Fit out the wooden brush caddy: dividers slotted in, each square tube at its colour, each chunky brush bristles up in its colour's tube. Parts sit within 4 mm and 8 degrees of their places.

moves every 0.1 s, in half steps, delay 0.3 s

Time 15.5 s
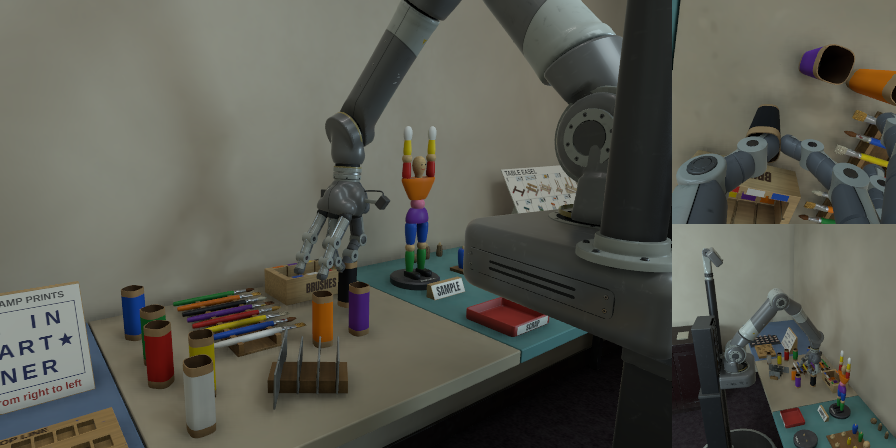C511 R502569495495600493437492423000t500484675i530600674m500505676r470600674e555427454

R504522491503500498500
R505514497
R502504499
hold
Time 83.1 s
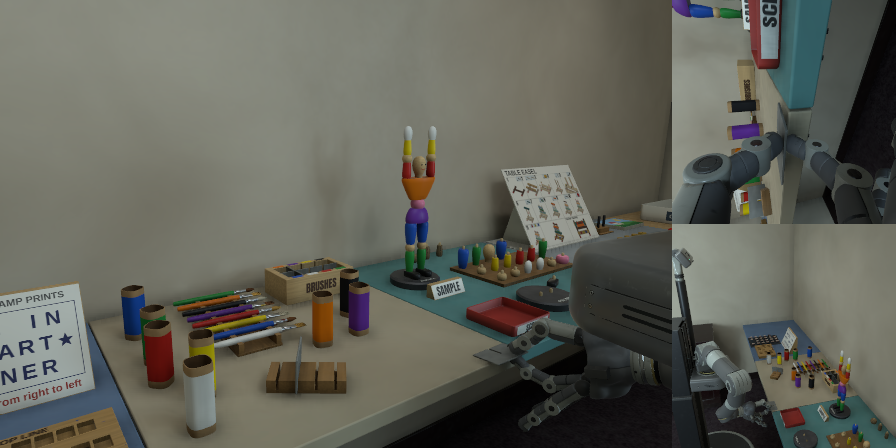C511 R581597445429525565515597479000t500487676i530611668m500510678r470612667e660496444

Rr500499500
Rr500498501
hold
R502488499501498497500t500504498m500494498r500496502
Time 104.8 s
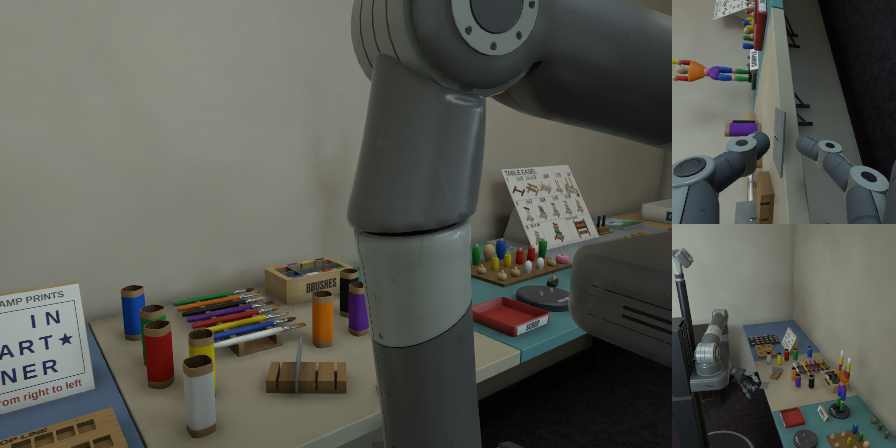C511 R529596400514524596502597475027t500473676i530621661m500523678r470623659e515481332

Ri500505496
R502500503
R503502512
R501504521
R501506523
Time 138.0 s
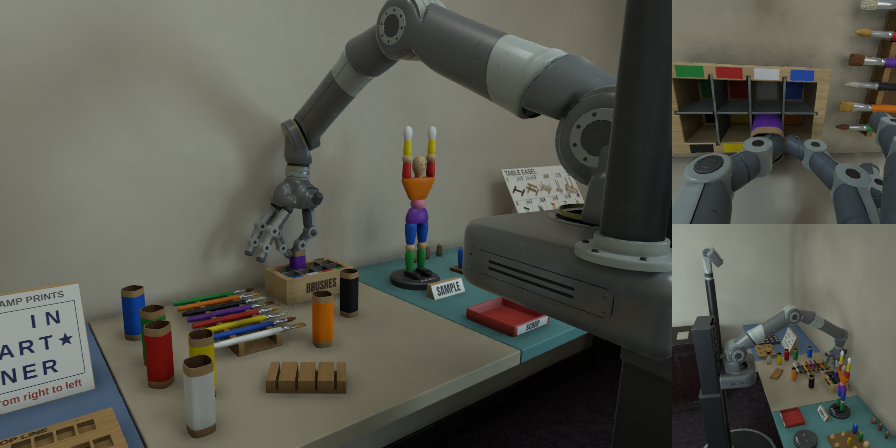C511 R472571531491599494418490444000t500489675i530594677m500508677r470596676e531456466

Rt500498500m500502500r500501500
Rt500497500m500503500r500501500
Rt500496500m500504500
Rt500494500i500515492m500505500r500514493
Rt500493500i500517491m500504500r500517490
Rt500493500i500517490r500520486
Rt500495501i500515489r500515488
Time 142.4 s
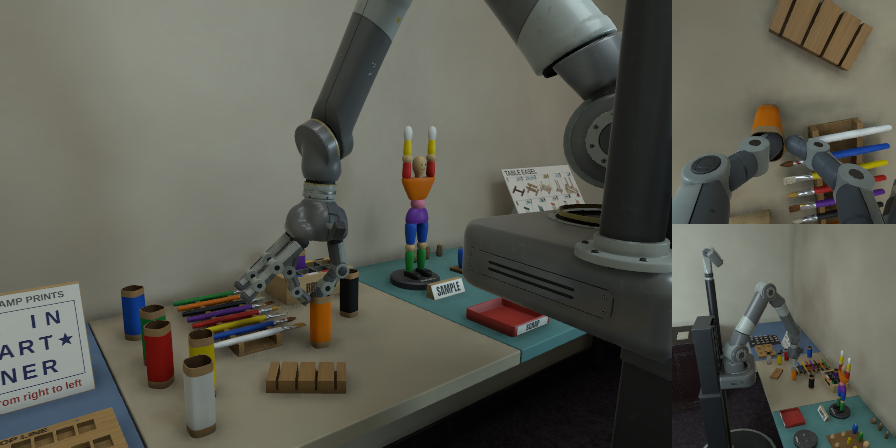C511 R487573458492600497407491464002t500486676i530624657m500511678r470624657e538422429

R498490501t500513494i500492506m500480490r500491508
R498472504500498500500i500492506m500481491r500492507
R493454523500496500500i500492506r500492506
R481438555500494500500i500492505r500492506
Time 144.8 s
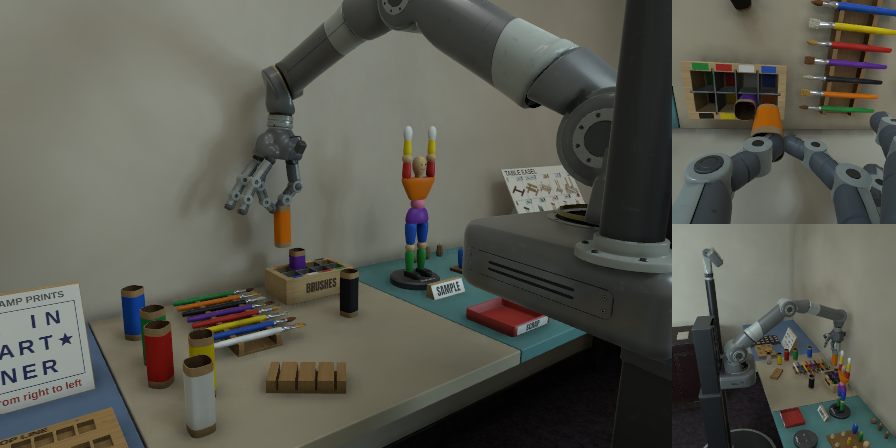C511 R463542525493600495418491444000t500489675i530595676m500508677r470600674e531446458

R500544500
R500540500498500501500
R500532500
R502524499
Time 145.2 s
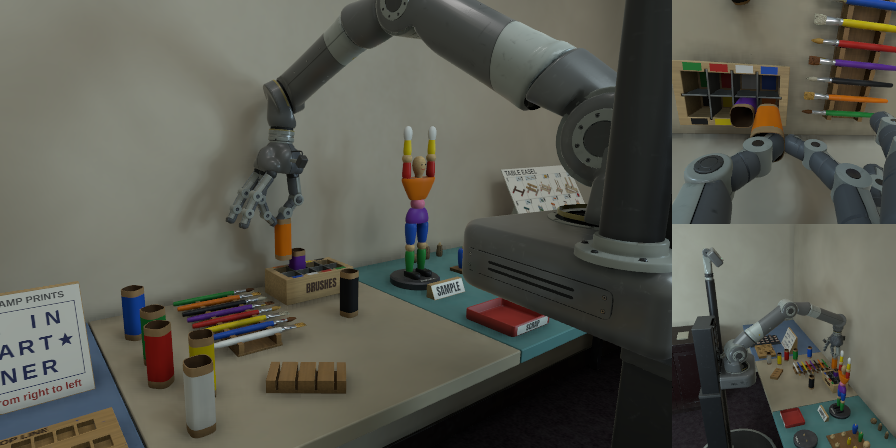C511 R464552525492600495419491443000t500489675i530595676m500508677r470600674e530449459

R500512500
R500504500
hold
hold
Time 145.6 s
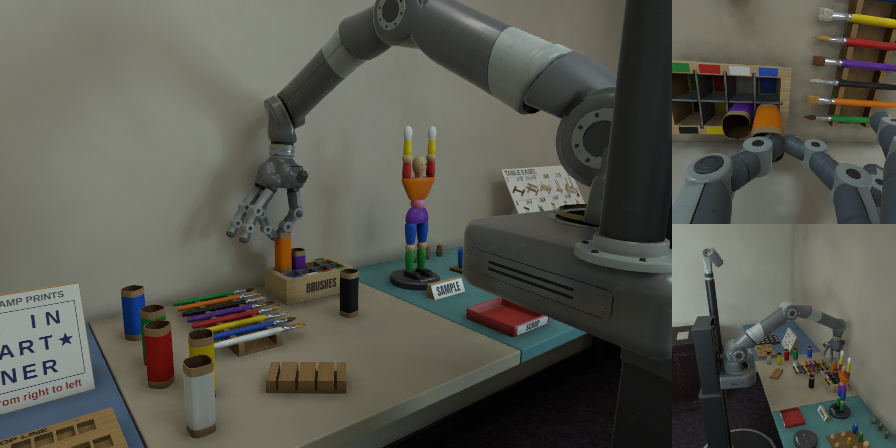C511 R464559525492600494419490443000t500489675i530595676m500508677r470600674e529452461

R500522500
R500544500
R500556500
R500550500
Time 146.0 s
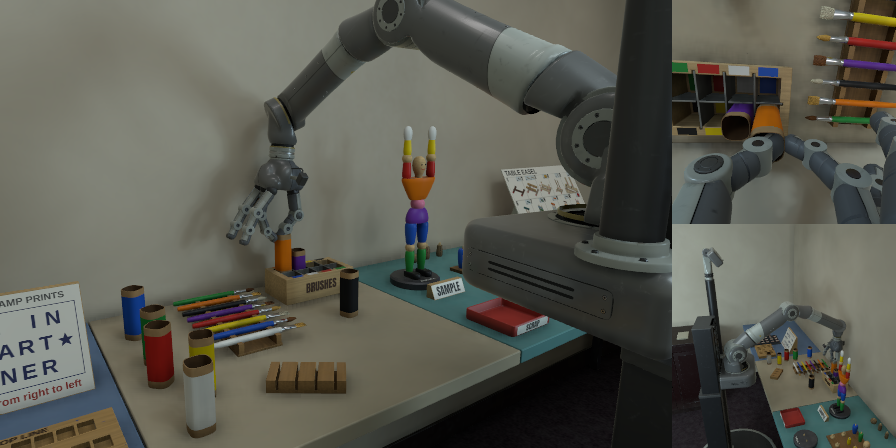C511 R463560525492600494419490443000t500489675i530595676m500508677r470600674e529452461

R500528500
R500508500
hold
hold
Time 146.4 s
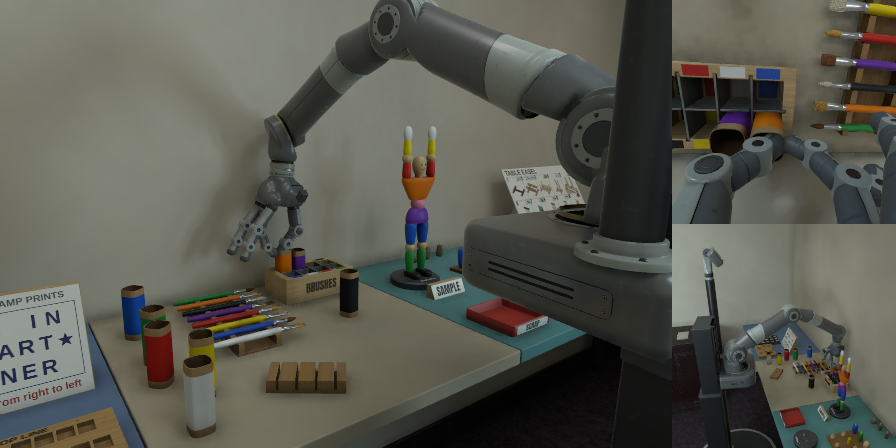C511 R463570525492600494418490443000t500489675i530595676m500508677r470600674e528457463

Rt500509496m500486493
Rt500503499m500495498
Rt500499500m500501500
Rt500498500m500502500
Rt500496500m500503500
Rt500495500m500504500
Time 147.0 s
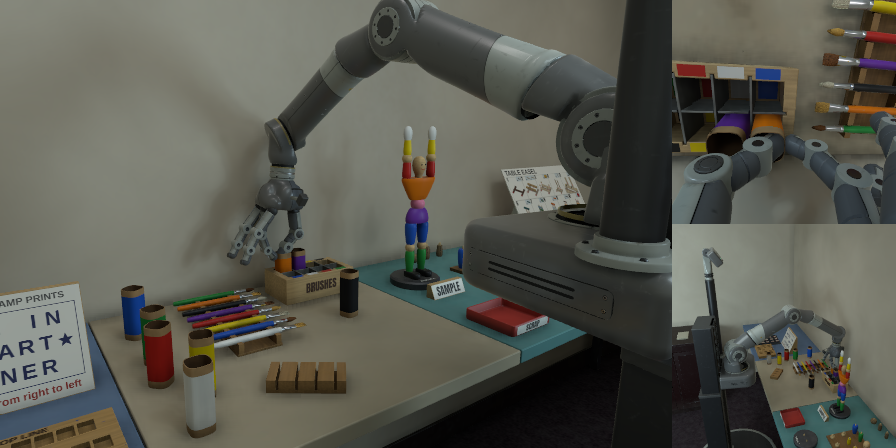C511 R463571525492600494419490443000t500489675i530595676m500509677r470600674e527458464

Rt500493500i500514492m500505500r500512493
Rt500493501i500522487r500514491
Rt500494501i500523486r500512492
Rt500495501i500515489r500505496
R501498502t500496501i500508493r500514489
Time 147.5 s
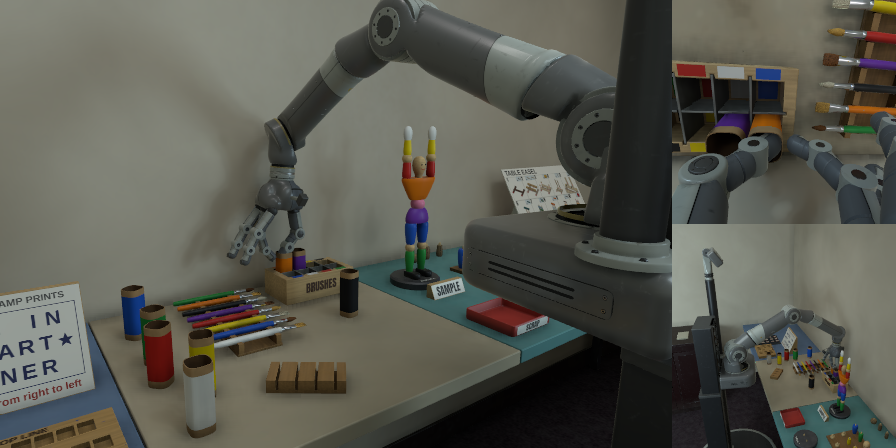C511 R463571525492600494419490443005t500485675i530596676m500513678r470601674e527458464

R503482501i500505496
R502466496500502500500i500503497
R506464468500516500500t500500501i500503497r500505496e501456468
R509472437497534499500t500502500i500505496r500504496
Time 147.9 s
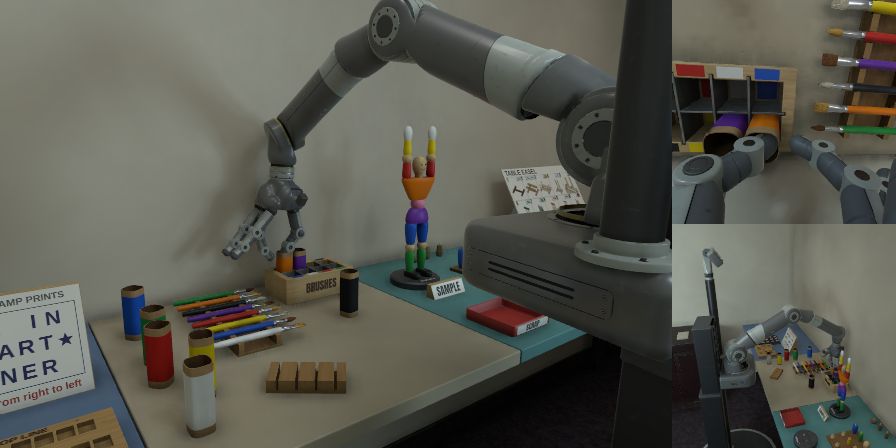C511 R463571525492600494419490443012t500481675i530619662m500516678r470614666e527458463

R503478415496550498500t500503500r500502498
R493484404496560498500i500503497
R481486403496564498500t500504499i500504496
R474486412496566498500t500502499i500505496
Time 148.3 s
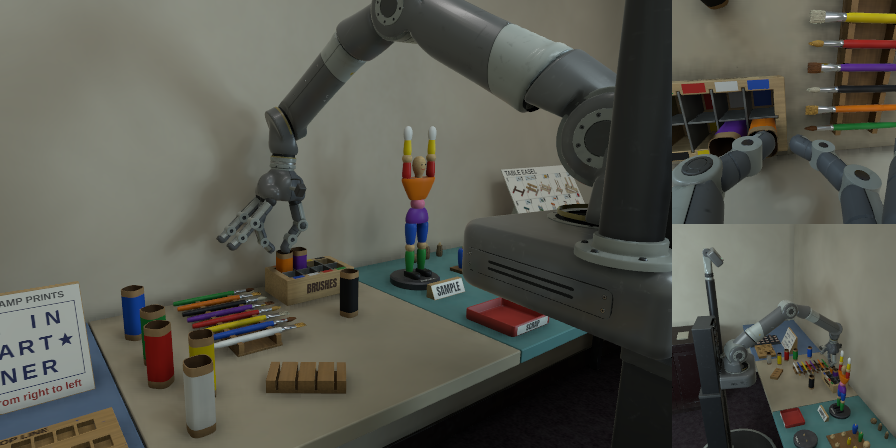C511 R465564518491599495412490454014t500479676i530619662m500516678r470623658e528448457

R469488422494566499500i500505496
R465490430496566500500i500504496
R460490433496566500500i500501499e473490436
R456492435496566500500t500499500i500502498
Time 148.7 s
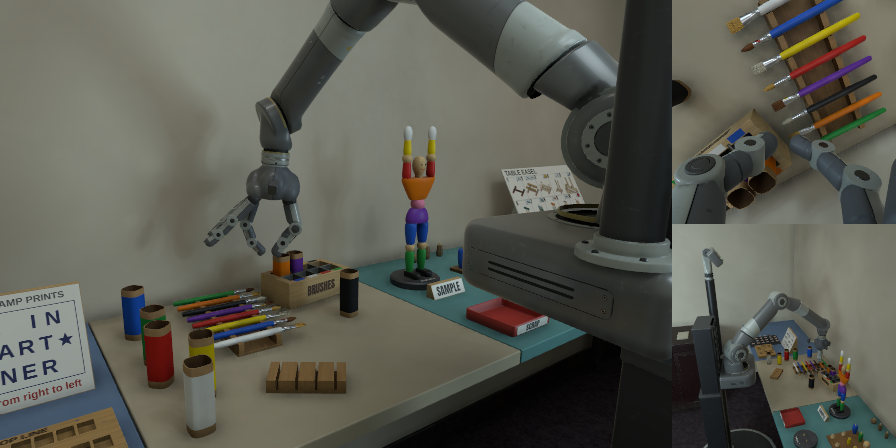C511 R462561500491599497401490495012t500481676i530620661m500516678r470624657e526438442

R449492442497566502500
R445492447497566502500
R441492452498564504500
R436492456498564504500
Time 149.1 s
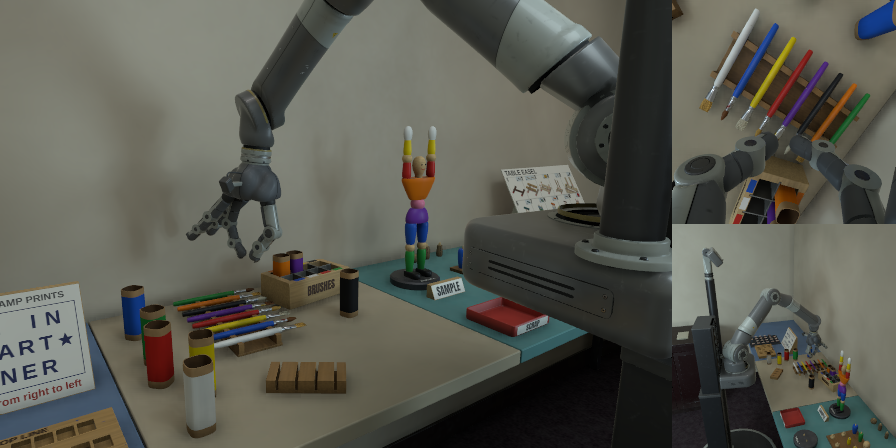C511 R452559483489599499414491551011t500482676i530623659m500516678r470625657e520435428

R431494463498566504500
R426494469498566504500
R418496476499566506500
R414496484500564504500
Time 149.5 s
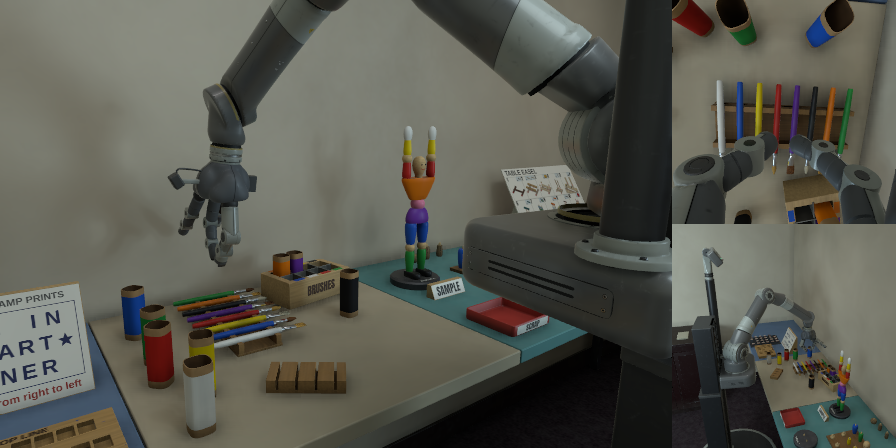C511 R441557473487599502445491583012t500481676i530623659m500516678r470625657e514438416

R412498499500562504500
R410500512500558504500
R425504520500544504500
R444506524500532504500
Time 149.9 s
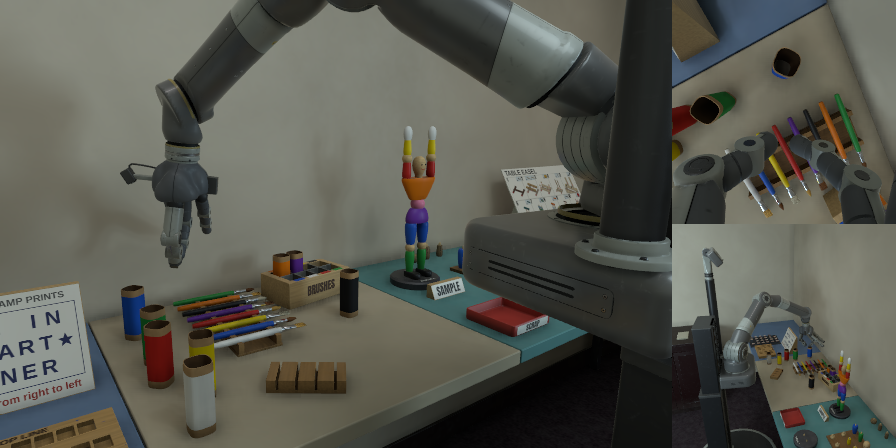C511 R421556467487599508499491600012t500481676i530623658m500516678r470625657e504450407

R470504519500518504500
R489502509
R498498501501500502500
hold
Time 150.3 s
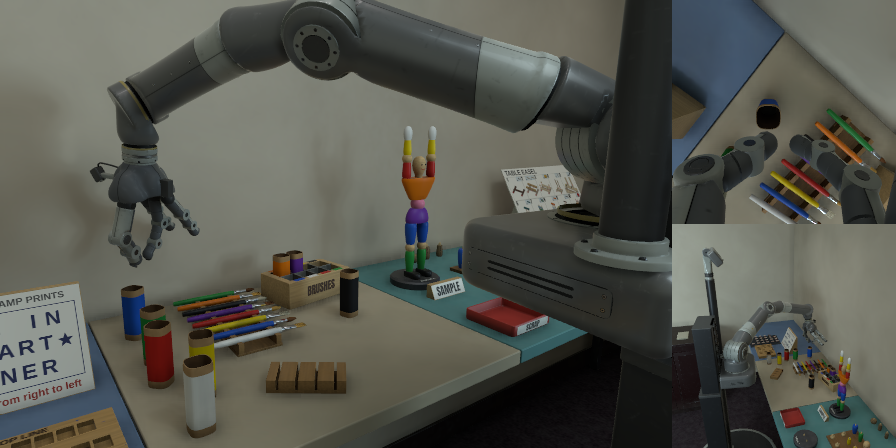C511 R405557470490599513535491593012t500481676i530623658m500516678r470625657e495469411

R500500500
R499514503501496502500
R499534503500492500500
R498550501500492500500
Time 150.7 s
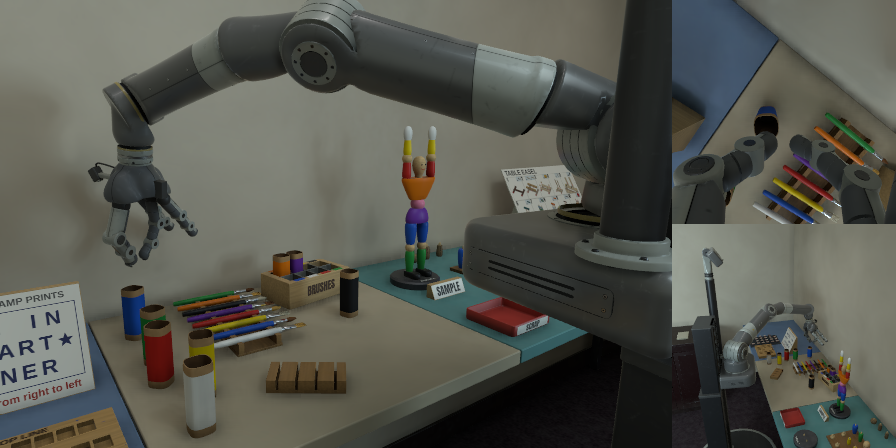C511 R403557471489598514537491592012t500481676i530623658m500516678r470625657e495471412

R497554502500492500500e494528499
R499550503500494500500
R498544501
R501528502
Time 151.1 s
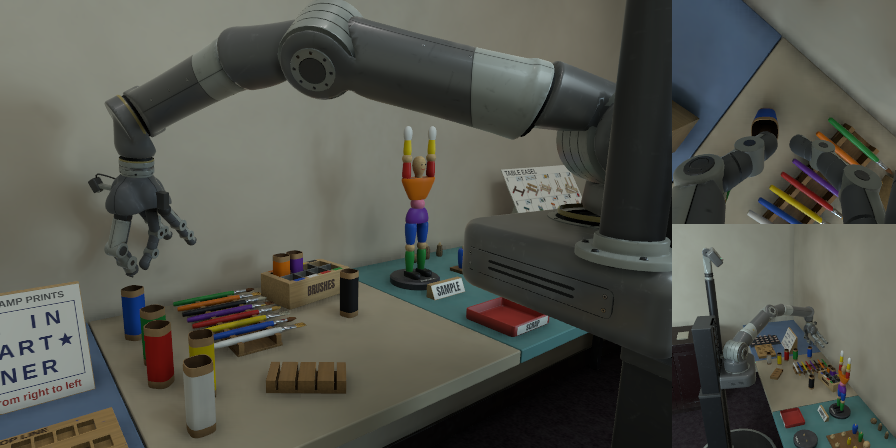C511 R403564471488598513533491594012t500481676i530623658m500516678r470625657e494474413

hold
hold
hold
Rt500502500i500502498m500499500
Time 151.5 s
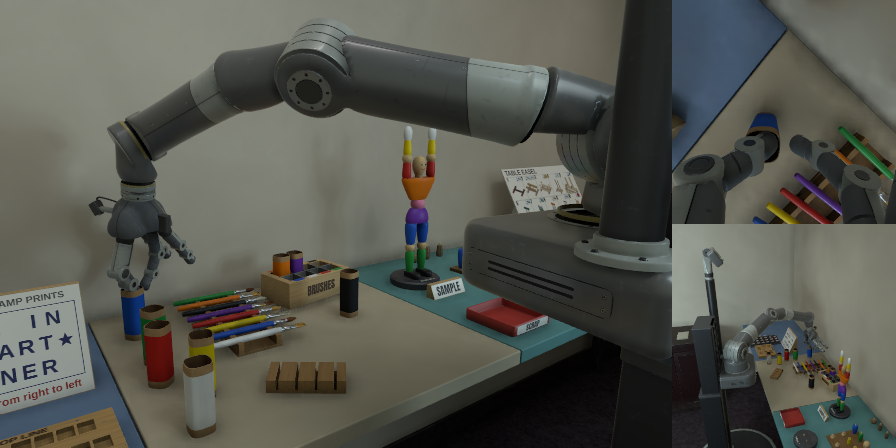C511 R403573472488598513531491595012t500481676i530623658m500516678r470625657e493479414

Rt500504500m500496500
Rt500504500
Rt500504500i500502498m500496500
Rt500504500m500496500
Rt500504500m500496500
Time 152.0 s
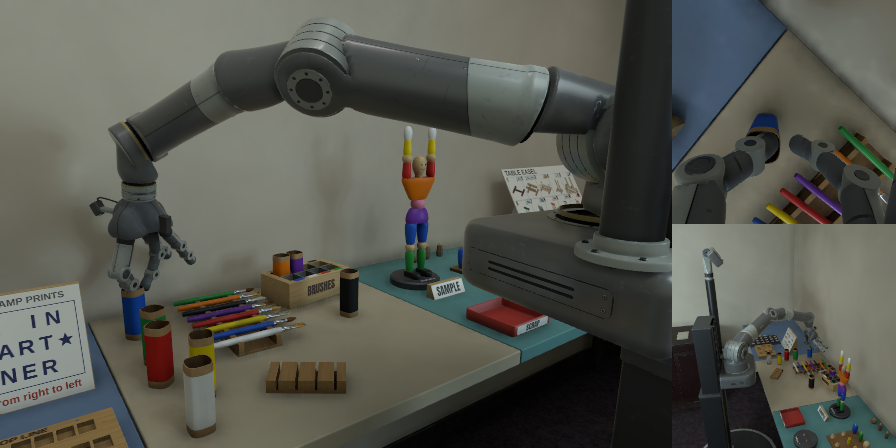C511 R403573472488598513531491595011t500482676i530623659m500516678r470625657e493479414

Rt500504500m500496500
Rt500499500m500500501
Rt500504498i500502498m500494497r500498502
Rt500508496i500498501m500486493r500493506
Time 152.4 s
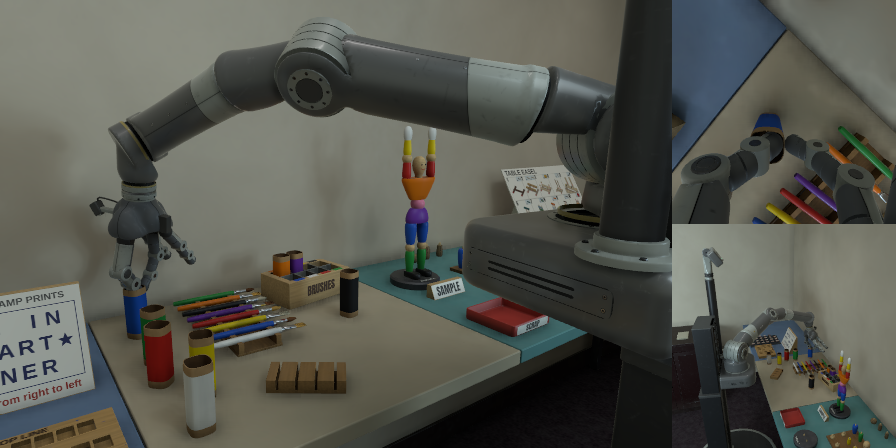C511 R403573472488598513531491595001t500486676i530622660m500511678r470625657e493479414

Rt500513494i500494505m500480490
Ri500493506m500482491r500492506
Ri500494504r500492506
R507488503i500495503r500492506
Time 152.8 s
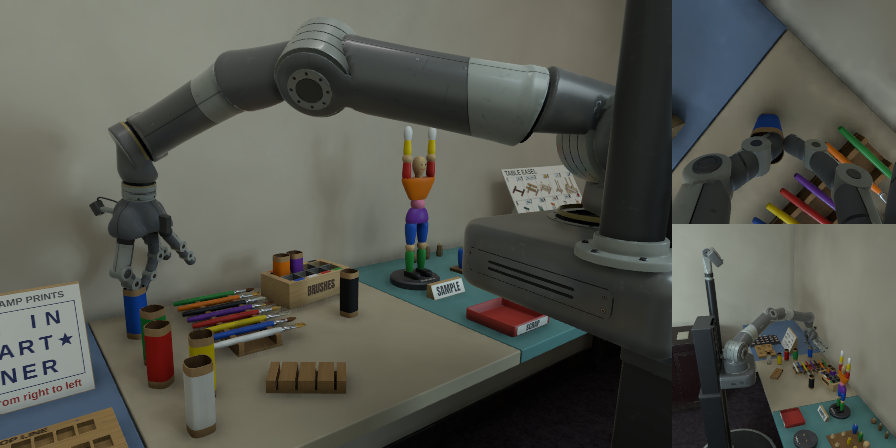C511 R403573472488598513531491595000t500488675i530620661m500509677r470622659e493479414

R514472507500502500500i500495503r500492505
R538460526501508502500i500493504r500492505
R568456547500516500500i500492505r500492505
R591454560500522500500i500493504r500492505
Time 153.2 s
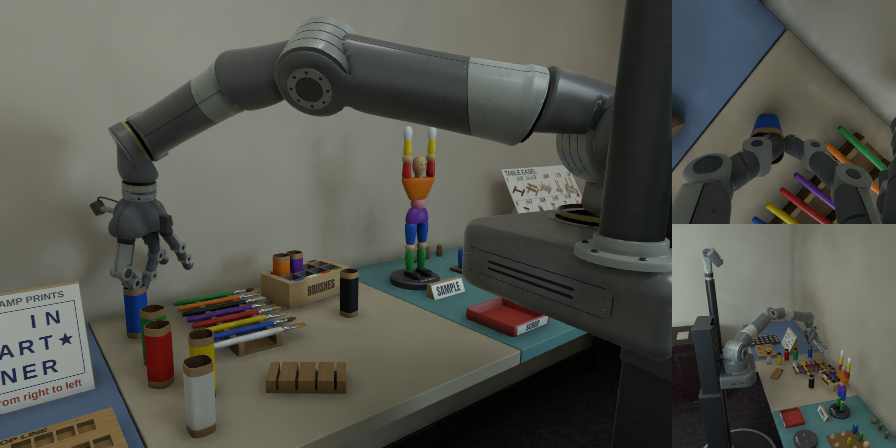C511 R403573472488598513531491595000t500489675i530611668m500508677r470614666e493478413

R600454567500524500500i500495503
R603454567499528498500
R604456569499530498500e525452505
R604460569499530498500
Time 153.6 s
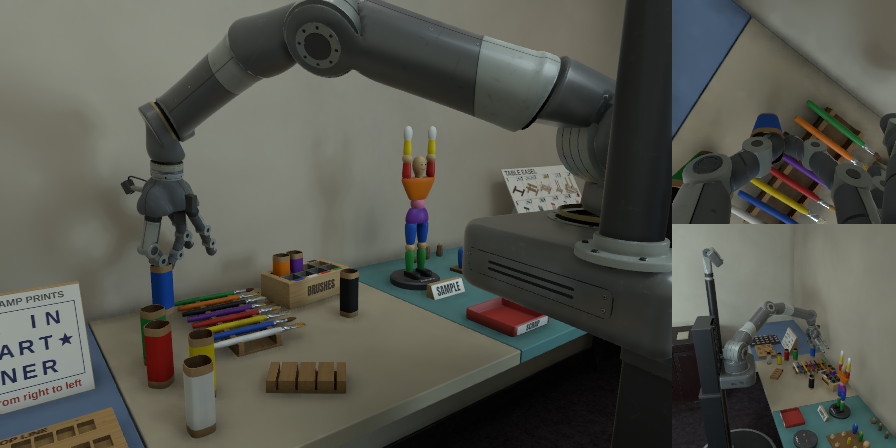C511 R417563481489598515541491591000t500489675i530602673m500508677r470603673e497464412

R605460571501530497500
R605462571501530497500
R605464571499530498500
R601466568499526498500
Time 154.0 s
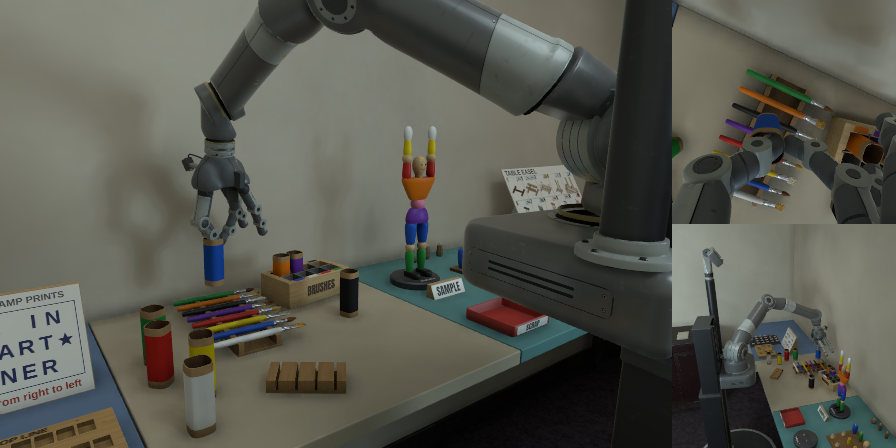C511 R440553497492598516560492580000t500489675i530600675m500508677r470599675e504452413

R598470568502522499500
R581480555502518499500
R557490537499512498500e508498516
R530496521
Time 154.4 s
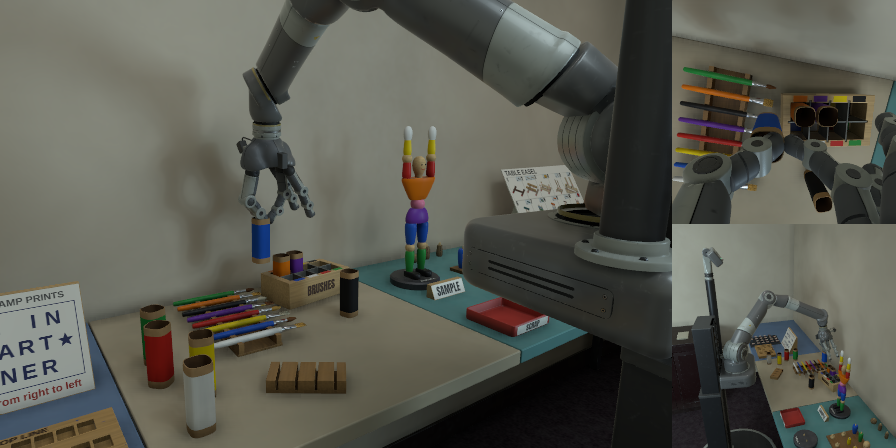C511 R460546510495598517575492566000t500489675i530600675m500508677r470599675e510444419

R509500506
hold
hold
R501502490502492499500
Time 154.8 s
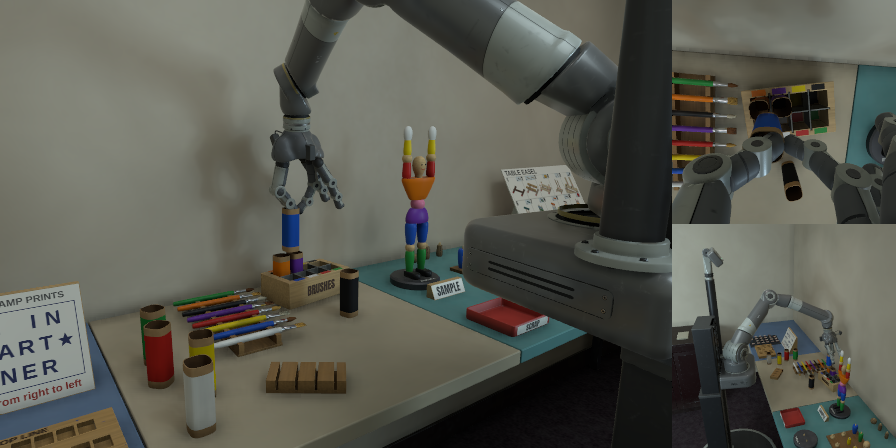C511 R476542522498598517582492557000t500489675i530600675m500508677r470599675e513442423

R500502478502484499500
R499500472500482500500
R499502477499484498500
R501502487499490498500
